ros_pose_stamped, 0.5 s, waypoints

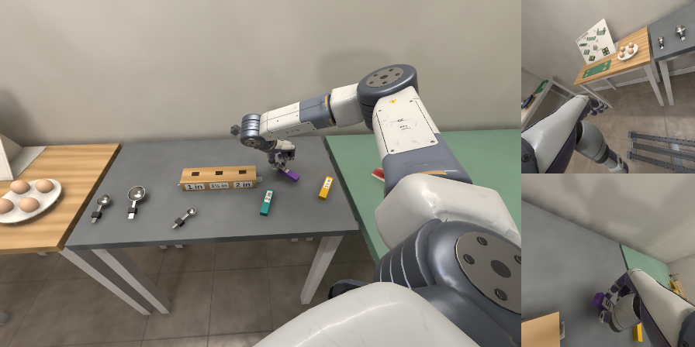R 536 -456 42, -21 -6 -98, 22 -97 1, 9, tips 15 29 124, 15 62 125, 7 44 68, -10 40 60, -21 40 54. L 342 516 256, 0 0 -100, -100 0 0, 96, tips 15 12 123, 21 -106 124, 4 -106 125, -13 -107 122, -28 -104 102. Base. Head -37 45. Camera 115 -49 588, 56 -43 -71, -60 -80 0
right_pose: {position: {x: 0.5362, y: -0.4561, z: 0.0424}, orientation: {x: 0.988, y: 0.111, z: -0.106, w: 0.017}}
right_gripper: {position: 0.0091}
right_thumb: {thumb_x: 0.0152, thumb_y: 0.0288, thumb_z: 0.1242}
right_index: {index_x: 0.0153, index_y: 0.0623, index_z: 0.1251}
right_middle: {middle_x: 0.0065, middle_y: 0.0436, middle_z: 0.0680}
right_ring: {ring_x: -0.0099, ring_y: 0.0400, ring_z: 0.0601}
right_little: {little_x: -0.0212, little_y: 0.0400, little_z: 0.0543}
left_pose: {position: {x: 0.3419, y: 0.5161, z: 0.2561}, orientation: {x: 0.707, y: -0.707, z: 0.000, w: 0.000}}
left_gripper: {position: 0.0960}
left_thumb: {thumb_x: 0.0150, thumb_y: 0.0120, thumb_z: 0.1231}
left_index: {index_x: 0.0211, index_y: -0.1056, index_z: 0.1242}
left_middle: {middle_x: 0.0040, middle_y: -0.1062, middle_z: 0.1253}
left_ring: {ring_x: -0.0126, ring_y: -0.1069, ring_z: 0.1215}
left_little: {little_x: -0.0281, little_y: -0.1044, little_z: 0.1022}
base: {forward: 0.0000, left: 0.0000, turn_left: 0.000}
head: {pan: -0.649, tilt: 0.784}

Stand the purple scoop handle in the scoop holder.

right_pose: {position: {x: 0.5627, y: -0.4159, z: 0.0953}, orientation: {x: 0.999, y: 0.005, z: 0.026, w: 0.019}}
right_gripper: {position: 0.0000}
right_thumb: {thumb_x: 0.0163, thumb_y: 0.0446, thumb_z: 0.1199}
right_index: {index_x: 0.0176, index_y: 0.0475, index_z: 0.1202}
right_middle: {middle_x: 0.0066, middle_y: 0.0441, middle_z: 0.0638}
right_ring: {ring_x: -0.0099, ring_y: 0.0416, ring_z: 0.0564}
right_little: {little_x: -0.0213, little_y: 0.0410, little_z: 0.0520}
left_pose: {position: {x: 0.3416, y: 0.5162, z: 0.2561}, orientation: {x: 0.707, y: -0.707, z: 0.000, w: 0.000}}
base: {forward: -0.0001, left: -0.0002, turn_left: 0.000}
